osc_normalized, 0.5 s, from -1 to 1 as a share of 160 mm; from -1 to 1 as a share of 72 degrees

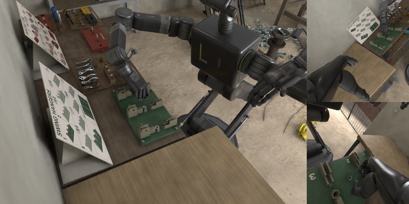R 470 -121 47, 0 -1 -100, -26 97 -1, 16, tips 18 25 107, 17 68 108, 7 43 75, -10 40 66, -21 39 60. L 326 366 311, 0 0 -100, -87 49 0, 96, tips 15 12 123, 21 -106 124, 4 -106 125, -13 -107 122, -28 -104 102. Base. Camera 999 546 861, -48 -52 -71, -75 67 2

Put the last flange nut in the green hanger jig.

[-0.037, -0.013, -0.170, 0.000, 0.000, 0.000, 0.68, 0.000, 0.000, 0.000, 0.000, 0.000, 0.000, 0.000, 0.000, 0.000, 0.000, 0.000, 0.000, 0.000, 0.000, 0.000, 0.000, 0.000, 0.000, 0.000, 0.000, 0.000, -1.00, 0.000, 0.000, 0.000, 0.000, 0.000, 0.000, 0.000, 0.000, 0.000, 0.000, 0.000, 0.000, 0.000, 0.000, 0.000, 0.000, 0.000, 0.000]
